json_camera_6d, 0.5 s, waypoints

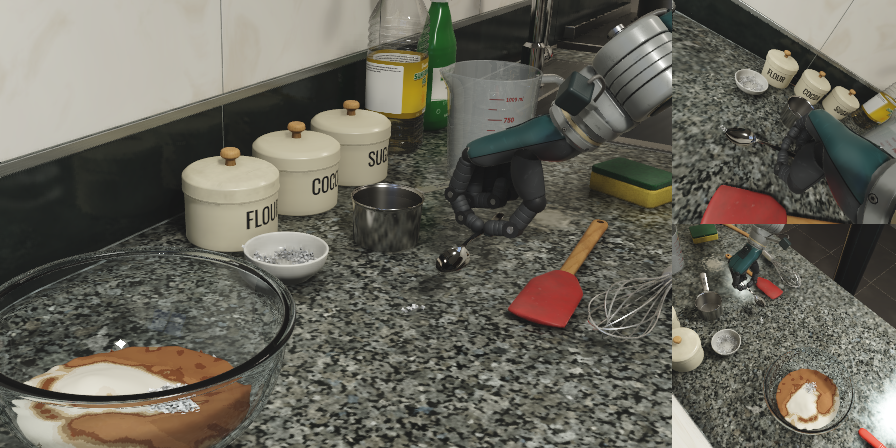R 145 12 884, -20 93 30, -78 -33 53, 0, tips 19 38 106, 19 53 108, 7 45 64, -10 42 57, -22 41 52. Camera 391, 2 -92 -38
{"arm": {"position": [0.145, 0.012, 0.884], "rotation": [-0.596, 0.124, -0.793, -0.778, -0.333, 0.532], "gripper": 0.000, "thumb": [0.019, 0.038, 0.106], "index": [0.019, 0.053, 0.108], "middle": [0.007, 0.045, 0.064], "ring": [-0.010, 0.042, 0.057], "little": [-0.022, 0.041, 0.052]}}

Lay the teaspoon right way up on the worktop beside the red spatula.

{"arm": {"position": [0.155, 0.044, 0.906], "rotation": [-0.576, -0.006, -0.818, -0.775, -0.314, 0.548], "gripper": 0.000, "thumb": [0.020, 0.041, 0.105], "index": [0.019, 0.049, 0.106], "middle": [0.006, 0.045, 0.064], "ring": [-0.010, 0.042, 0.058], "little": [-0.021, 0.041, 0.053]}}
